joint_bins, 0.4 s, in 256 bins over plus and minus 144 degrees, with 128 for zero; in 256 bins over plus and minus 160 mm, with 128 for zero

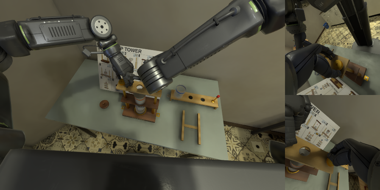R joints 124 11 -124 130 73 -75 140, 409 -40 282, 0 0 -100, 93 -37 0, 0, tips 23 45 98, 19 49 104, 4 53 105, -9 36 47, -18 35 43. L joints 98 41 -104 100 131 -72 -83, 430 100 286, 0 0 -100, 66 75 0, 42, tips 13 -12 105, 20 -67 105, 6 -66 105, -9 -34 55, -18 -33 50. Torso joints 765. Base. Head 3 59. Camera 127 5 679, 52 3 -86, 5 -100 0

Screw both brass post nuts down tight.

128 128 128 128 128 128 128 141 123 96 133 130 146 132 129 147 132 128 126 134 128 127 133 128 128 128 128 128 128 128 133 128 128 128 128 128 128 128 128 128 128 128 128 128 128 128 128 128 128 128 128 128
